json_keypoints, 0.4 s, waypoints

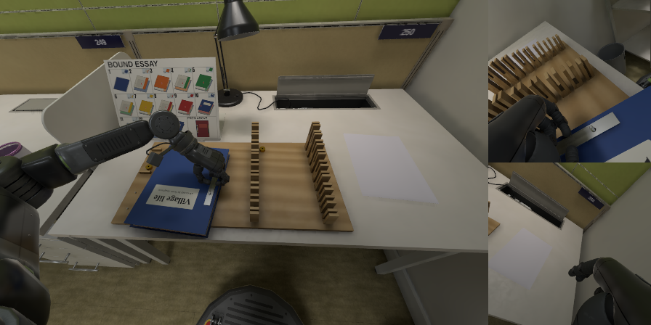R 370 -479 384, 0 0 -100, 100 0 0, 96, tips 15 -12 123, 24 105 124, 6 106 125, -10 40 69, -21 39 61. L 434 192 41, -14 -2 -99, -9 100 0, 6, tips 18 -32 107, 18 -60 108, 6 -44 63, -10 -42 56, -22 -41 51. Base. Head 13 40. Camera 163 18 499, 62 17 -76, 22 -98 -4
{"right": {"points": [369.7, -478.9, 503.9, 312.0, -478.5, 383.8, 428.0, -478.5, 384.0], "thumb": [15.0, -12.3, 123.0], "index": [24.0, 105.4, 124.4], "middle": [6.1, 106.3, 125.3], "ring": [-9.9, 39.7, 69.4], "little": [-21.2, 39.0, 61.1]}, "left": {"points": [450.0, 193.8, 159.9, 432.4, 204.6, 41.0, 434.7, 179.2, 41.1], "thumb": [17.6, -31.7, 106.9], "index": [18.3, -60.1, 108.4], "middle": [6.5, -44.4, 62.9], "ring": [-9.7, -42.2, 56.3], "little": [-21.9, -41.3, 51.0]}, "base": [0.0, 0.0, 0.000], "head": [0.222, 0.694]}

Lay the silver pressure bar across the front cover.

{"right": {"points": [387.0, -460.2, 436.6, 331.7, -459.9, 316.5, 442.9, -459.9, 316.7], "thumb": [15.0, -4.7, 125.4], "index": [24.0, 98.3, 126.1], "middle": [6.1, 101.2, 125.5], "ring": [-9.9, 40.7, 65.6], "little": [-20.8, 39.6, 59.5]}, "left": {"points": [450.0, 193.8, 160.1, 432.4, 205.7, 41.2, 434.9, 177.9, 41.3], "thumb": [17.6, -29.9, 107.7], "index": [18.4, -62.4, 108.5], "ring": [-9.8, -42.3, 56.2], "little": [-21.5, -41.4, 50.9]}, "base": [-0.1, 0.2, 0.000], "head": [0.224, 0.694]}
